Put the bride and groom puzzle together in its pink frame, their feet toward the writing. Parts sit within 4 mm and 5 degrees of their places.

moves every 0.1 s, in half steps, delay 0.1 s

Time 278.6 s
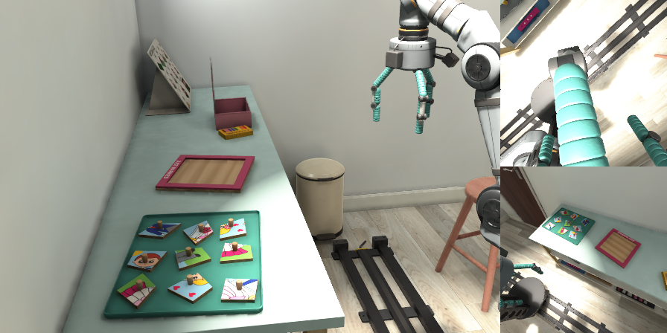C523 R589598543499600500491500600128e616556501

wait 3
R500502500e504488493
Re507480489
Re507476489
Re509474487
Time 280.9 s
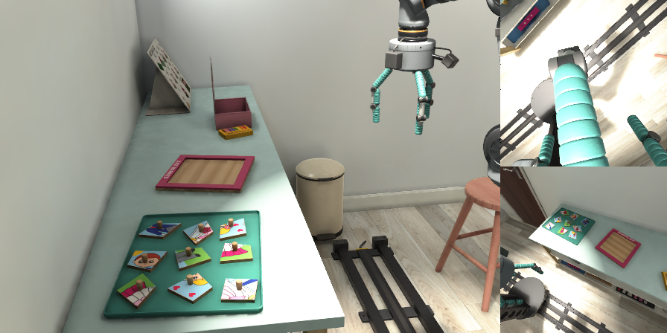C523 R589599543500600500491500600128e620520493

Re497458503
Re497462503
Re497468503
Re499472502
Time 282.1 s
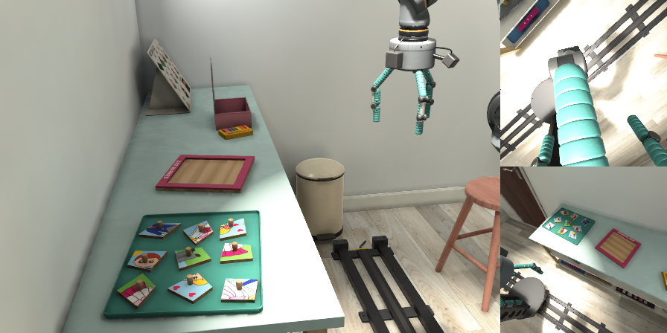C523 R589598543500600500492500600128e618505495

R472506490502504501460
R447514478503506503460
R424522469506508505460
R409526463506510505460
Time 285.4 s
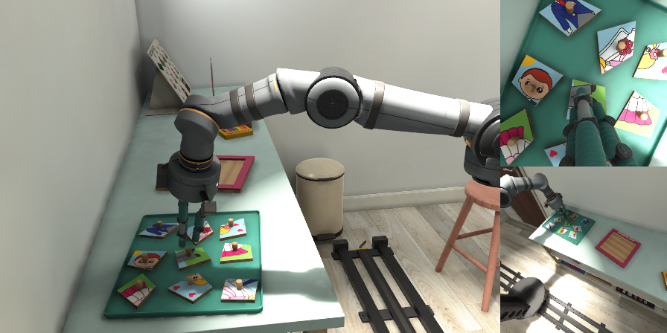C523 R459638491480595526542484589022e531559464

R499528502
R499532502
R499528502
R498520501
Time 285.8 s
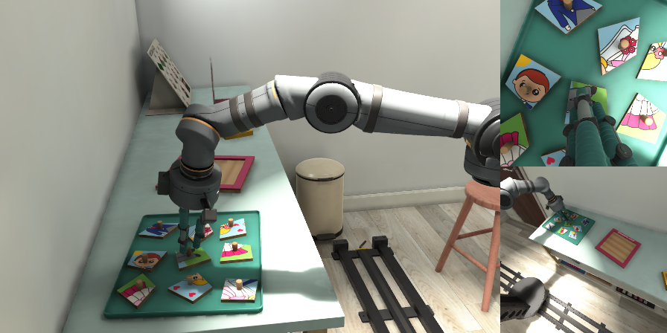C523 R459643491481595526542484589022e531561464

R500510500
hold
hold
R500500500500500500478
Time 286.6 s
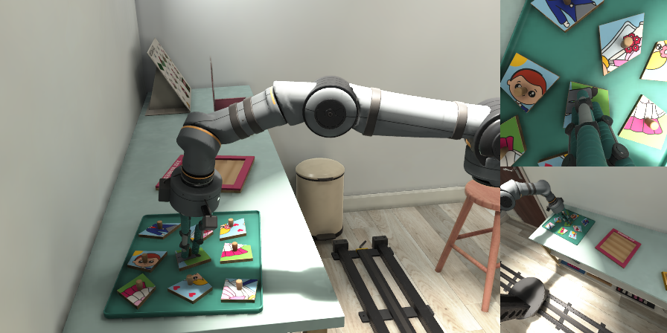C523 R459645491480595526542484589013e531563464

hold
hold
hold
R500486500
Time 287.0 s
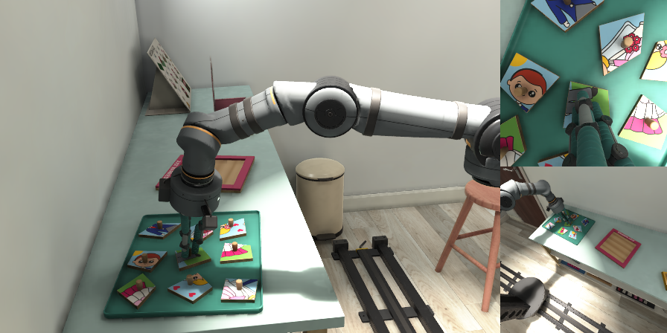C523 R459645491480595526542484589012e531563464

R500472500
R500456500
R500446500
R500452500
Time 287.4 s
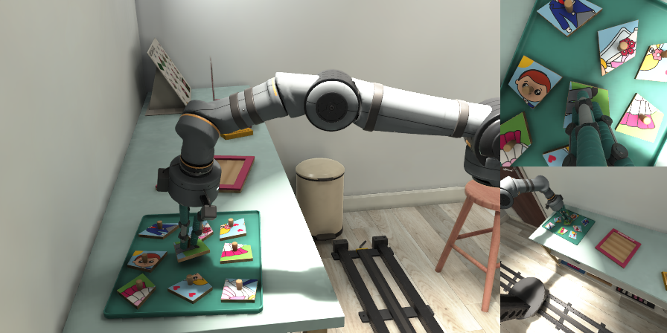C523 R459637491480595526542485589012e531559464

R502466499
R500484500
R500494500
hold
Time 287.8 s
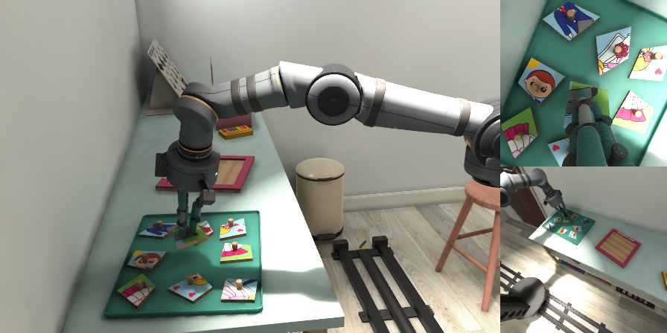C523 R459632491480595526542484589012e532557464

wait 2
B500497500
B500491500
B500484500
B500478500
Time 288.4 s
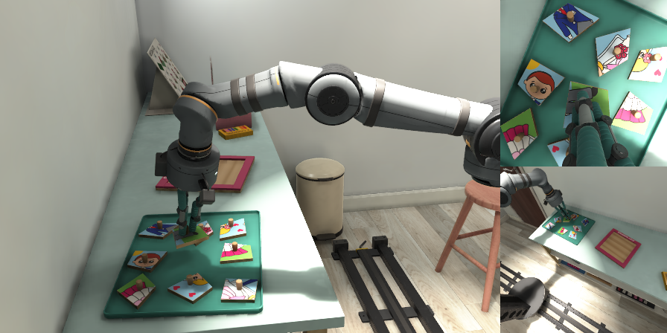C523 R459632493480595526542484589012e531557467

B500472500
B500466500
B500460500
B500455500
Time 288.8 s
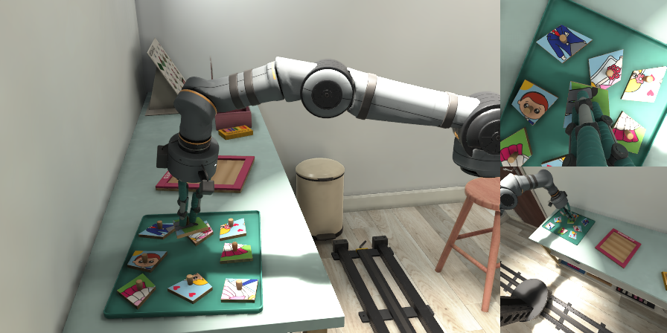C523 R458632506480595526542484589012e530557481

B500451500
B500446500
B500442500
B500438500
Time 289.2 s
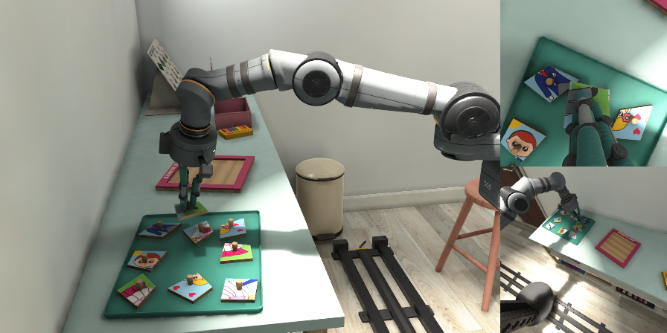C523 R456632528480595526542484589012e528557504

B499435500
B499432500
B500429499
B500428499
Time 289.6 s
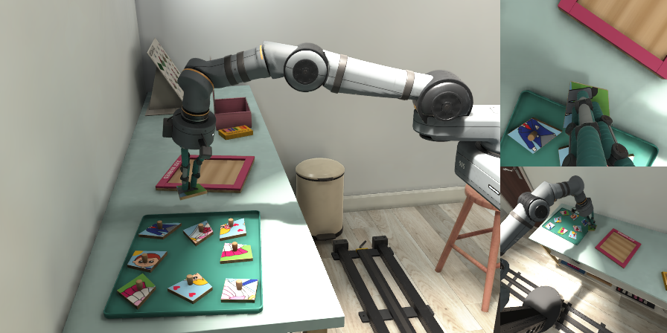C523 R454632557480595526542484589012e526557534

B500427500
B500427500
B500427500
B500427500
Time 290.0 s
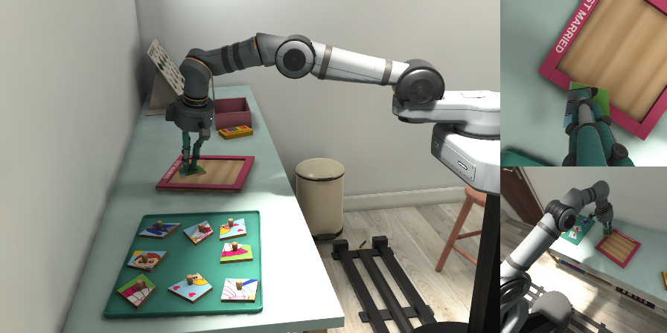C523 R452632585480595526542485589012e524557557

B500428500
B500430500
B500433500
B500435500
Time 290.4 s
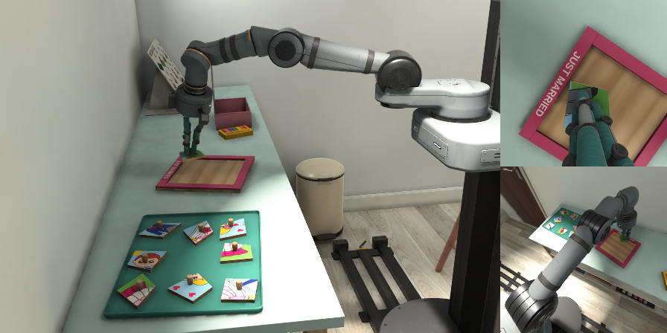C523 R449632620480595526542485589012e521557596

R500500500 B500438500
B500442500
B500447500
B500451500
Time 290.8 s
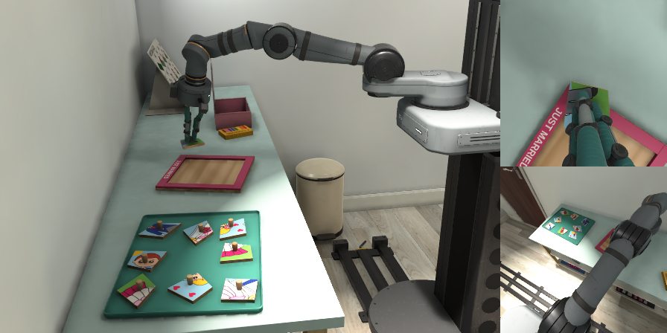C523 R446632646480595526542485589012e519557621

B500456500
B500462500
B500467500
B500472500
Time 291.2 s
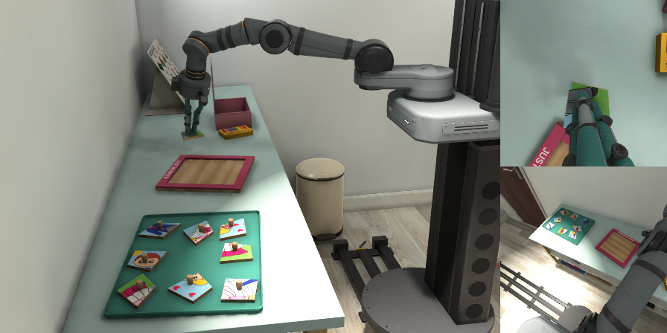C523 R445632665480595526542485589012e517557638

B500479500
B500485500
B500492500
hold
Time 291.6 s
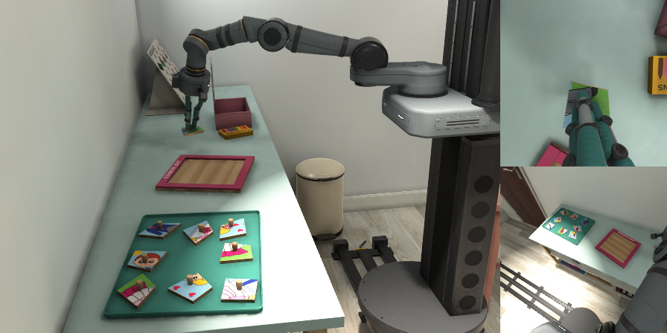C523 R444632673480595526542485589012e517557645

hold
R500500494500492500500
R500500487500480500500
R504500478499462498500
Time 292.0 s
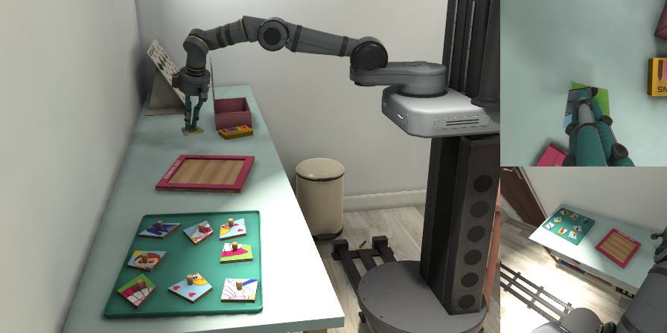C523 R444632672479595525538484591012e518554645

R505498467501446498500
R505498461501438498500
R505500455501434498500
R505500455501434498500
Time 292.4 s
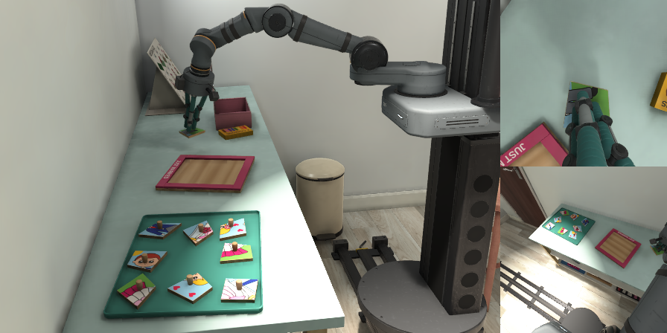C523 R445632665472595517499482598012e522545646

R505500455501434498500
R505500455501432498500
R506500457501432498500
R506500457502432499500
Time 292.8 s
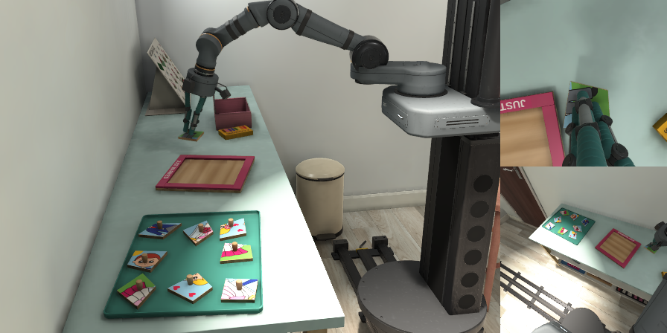C523 R446632655469595503451481585012e524542648

R507500454500434500500
R507500454502434499500
R507500454502432499500
R507502454502430499500
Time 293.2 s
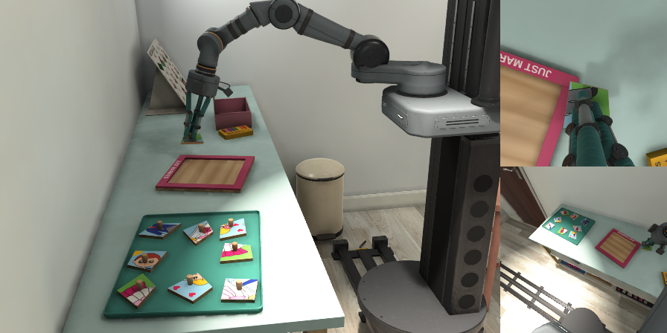C523 R447632645471595489417480551012e524543649

R508502456502432501500
R508500456502432501500
R507500454501432502500
R506500457501432502500
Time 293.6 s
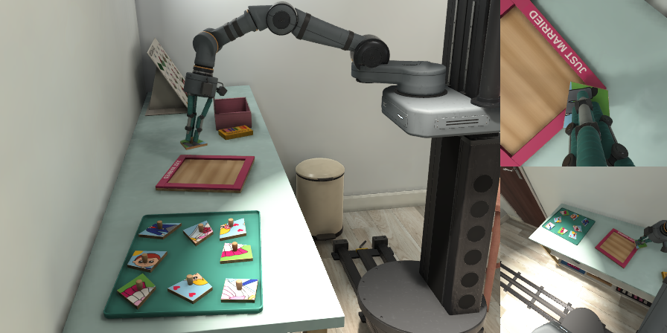C523 R449632635478595478402479503012e522549648

R507502460501436502500
R507512467501446502500
R505522475501458502500
R502530487501476502500
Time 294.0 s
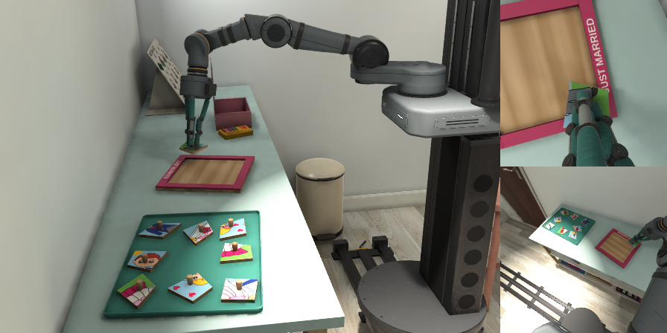C523 R451634627488595471410477462012e517559645

R499532496
R500522500500498500500
hold
hold
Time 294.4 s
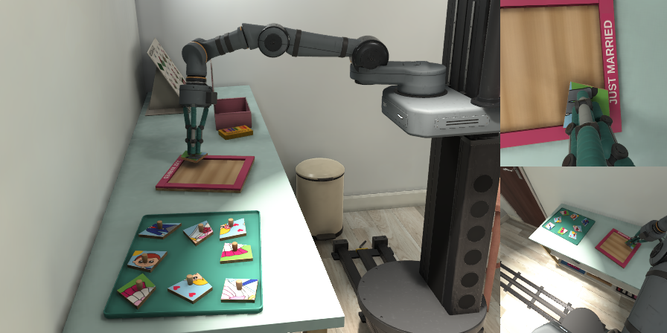C523 R451639626490595470414477455012e516562644

hold
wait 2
R499500502
hold
hold
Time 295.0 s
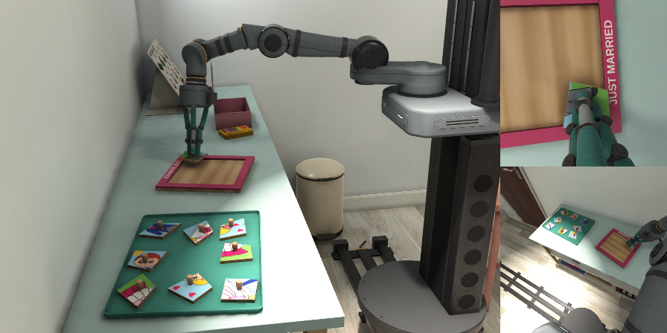C523 R450639626490595470414477455012e516562644

hold
R504504499
R506508498
R504514499
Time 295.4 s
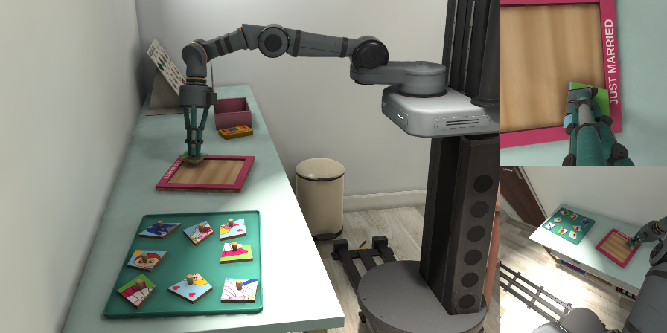C523 R451640626490595470414477455012e517561645

R500516500500500500507
R500514500
R500510500
R500508500
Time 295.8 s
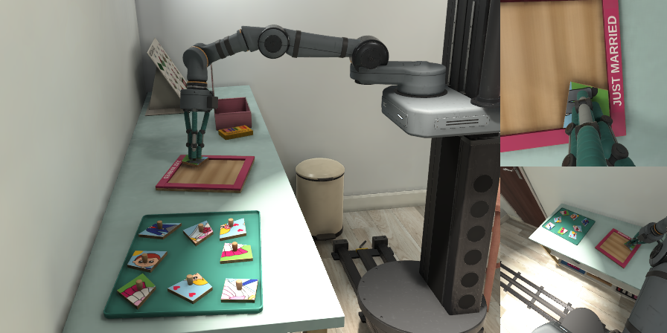C523 R451643626490595470414477455013e516563645

R498508501
R496508499
hold
R498502501
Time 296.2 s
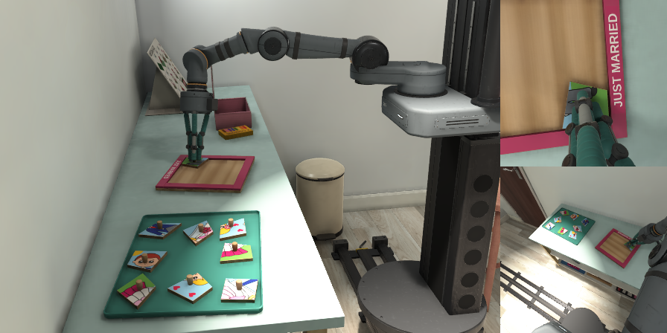C523 R451644626490595470414477455013e516564645

R497500503
R497500505
R497500505
hold
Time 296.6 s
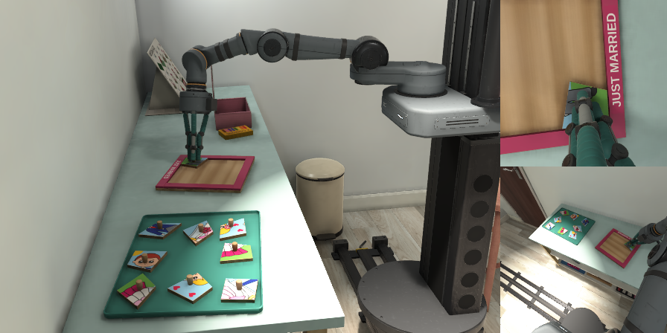C523 R450644627490595470414477455013e516565645

hold
hold
hold
R500500500500500500510
R500500500500500500505
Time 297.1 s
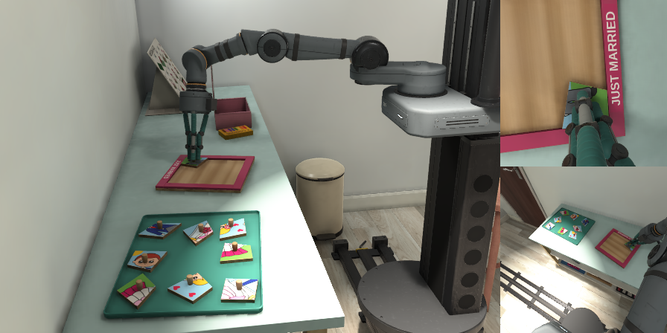C523 R450644627490595470414477455013e516566645

hold
hold
R500498500500500500509
R500492500
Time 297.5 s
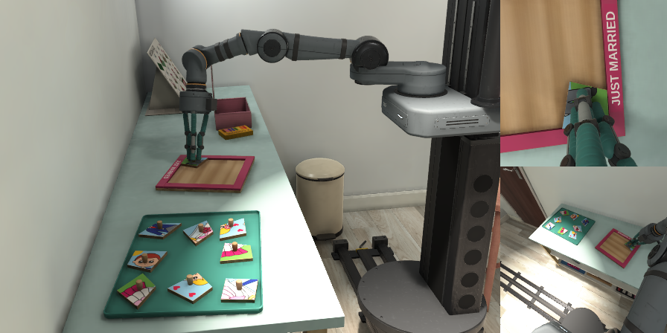C523 R450644627490595470414477455018e516565645

R499484498
R499472498
R500466500
R501470502
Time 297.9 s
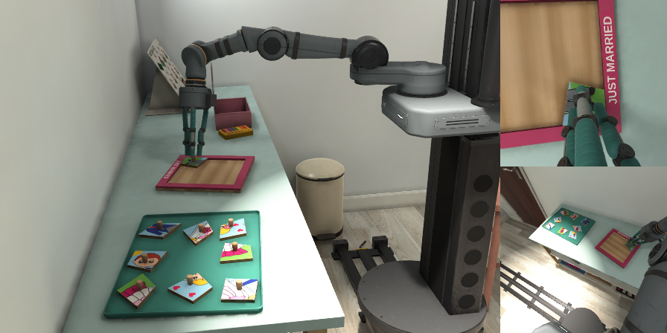C523 R450639627490595470414477455027e516563644

R501478502
R500488500
hold
hold
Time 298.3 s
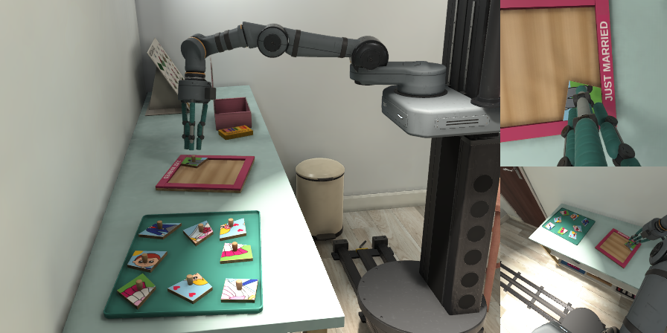C523 R450635627490595470414477455027e516562644

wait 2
B500501500
B500507500
B500516500
B500526500
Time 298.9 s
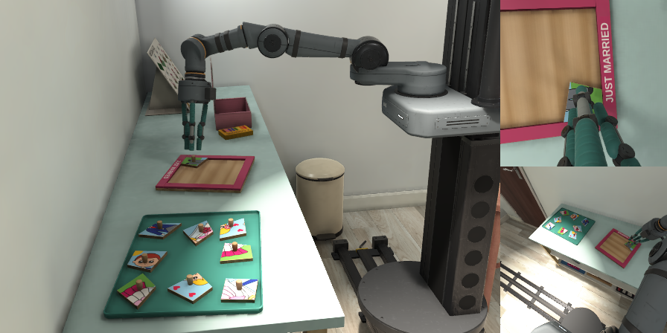C523 R450636625490595470414477455027e516562641

B500534500
B500541500
B500547500
B500553499
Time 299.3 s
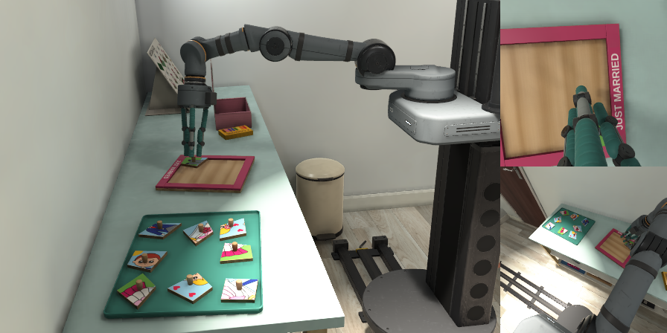C523 R452636607490595470414477455027e518562624

B500559499
B500564500
B500567500
B500569500
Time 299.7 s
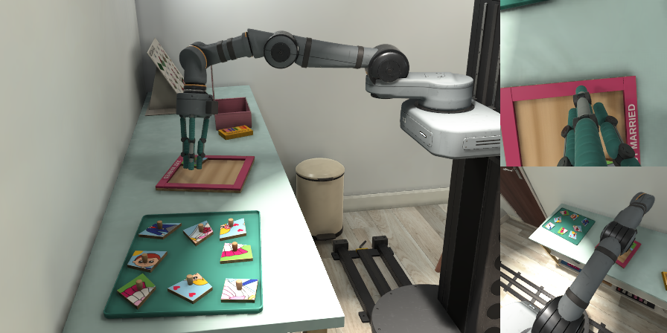C523 R454636580490595470414477455027e520562597

B500570499
B500571499
B500570500
B500568500
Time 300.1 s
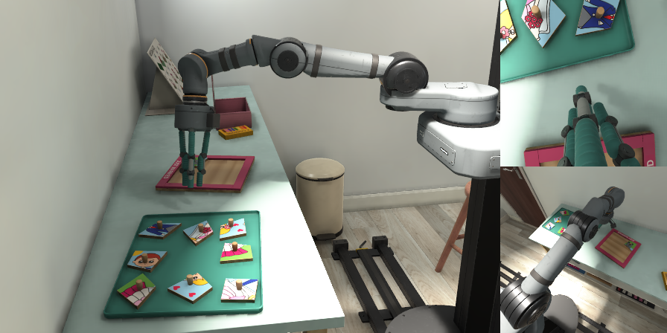C523 R457636550490595471413477455027e522562567

B500565500
B500561499
B499556499
B499551500
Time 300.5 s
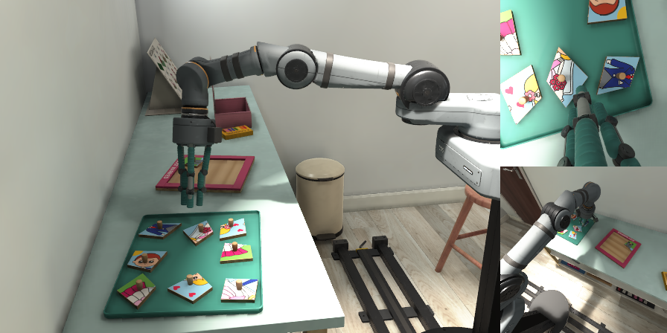C523 R459636524490595471413477456027e525562540

B500544500
B500537500
B500529500
B500521500
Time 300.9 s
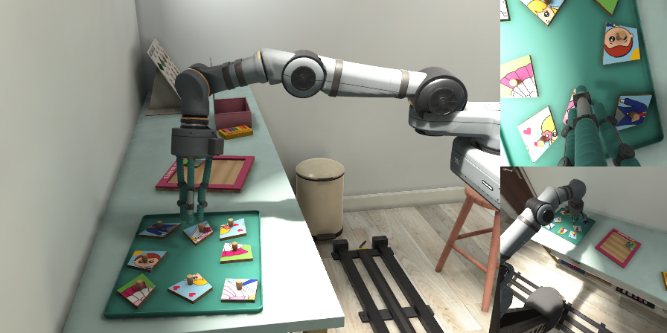C523 R460636507490595471413477456027e526562524

B500512500
hold
hold
hold
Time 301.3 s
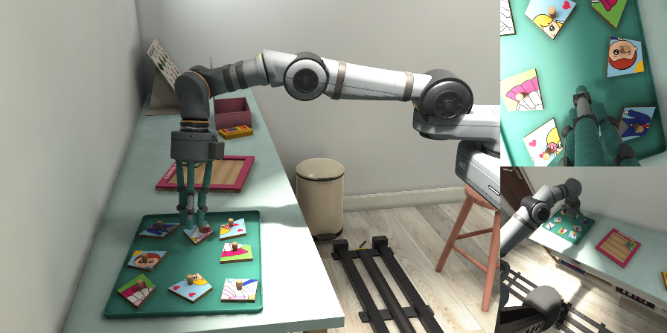C523 R460636504490595471413477456027e526562521

hold
hold
R495500491500508500495
R490500482502520499500
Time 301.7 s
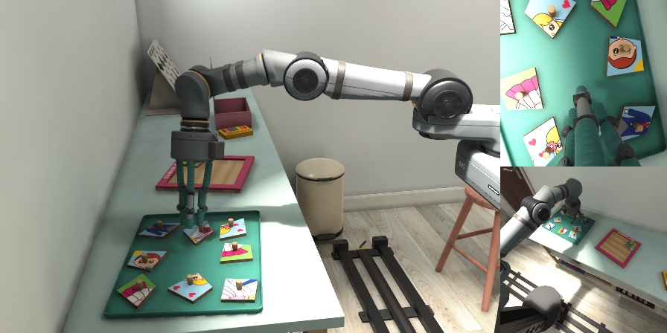C523 R460636504490595471412477458027e526561521

R480500462502536499500
R469500447500552500500
R463500432500562500500
R459498427499566502500
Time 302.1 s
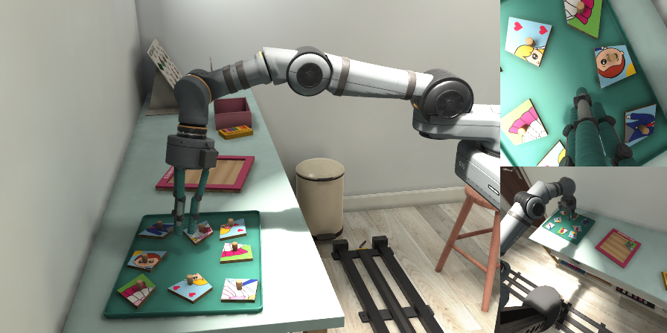C523 R454636493481595476403478490022e527557512

R458498425495566506500
R459498427494566508500
R459500427492566509500
R458500425490566509500
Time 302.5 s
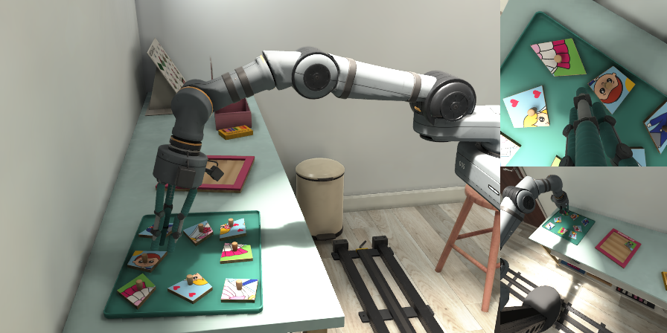C523 R446635477468593485411475538022e527556498

R460502431488564510500
R465504440486556510500
R475512458490542507500
R484518476494526506500
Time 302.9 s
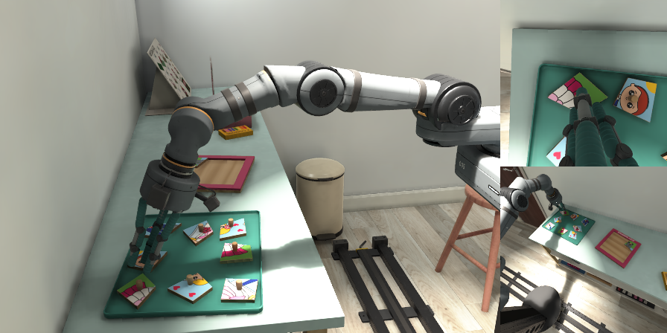C523 R439637464458590492435476572022e527562484

R493514490497514503500
R497504497
R498498501
hold
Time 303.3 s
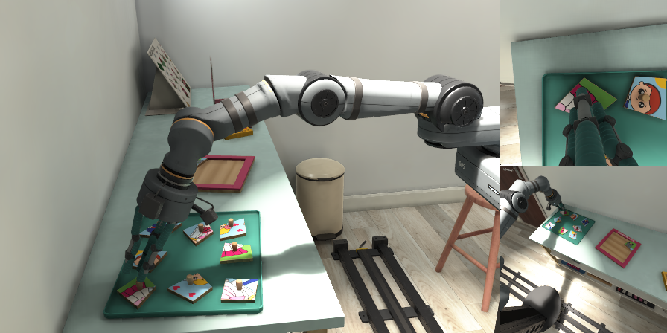C523 R438639463456590494440476576022e527564482

hold
R500506500
R501514502498498501500
R501524502
R501530504
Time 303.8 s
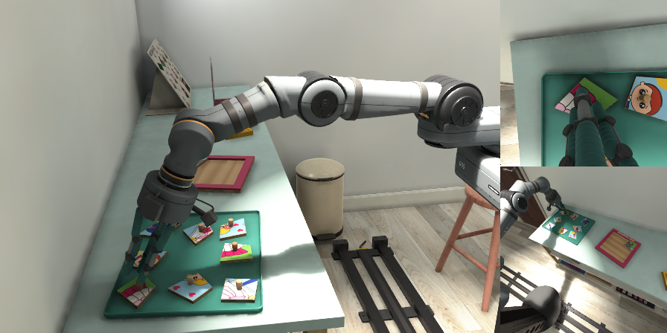C523 R438641463456590493439476576022e526564484

R502526499
R502518499
R500508500
hold
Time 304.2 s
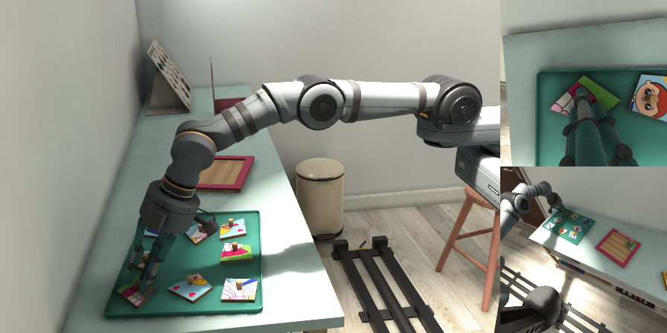C523 R438645463456590493439476576022e526566484

hold
R500500500500500500478
hold
hold
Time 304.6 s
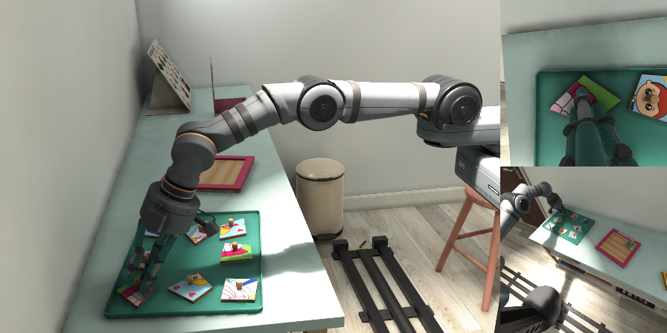C523 R438645463456589493439476576016e526566484

hold
hold
hold
hold
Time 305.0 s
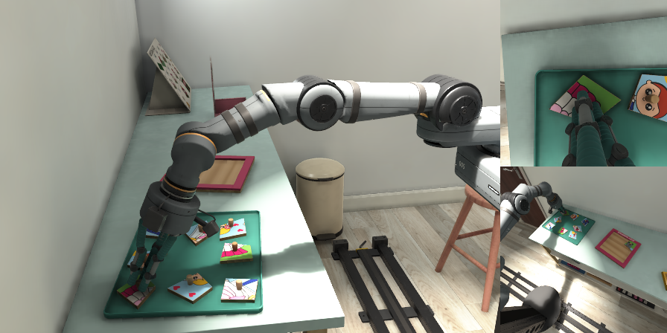C523 R438645463456589493439476576013e526566484

hold
R500488500
R500474500
R500456500
R500446500
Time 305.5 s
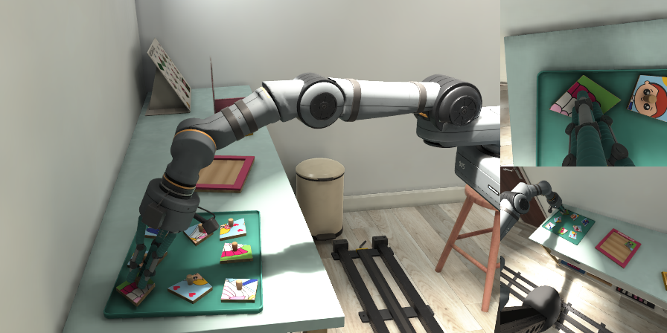C523 R438643463456589493439476576013e526564484

R500452500
R502466499
R499484498
R500494500
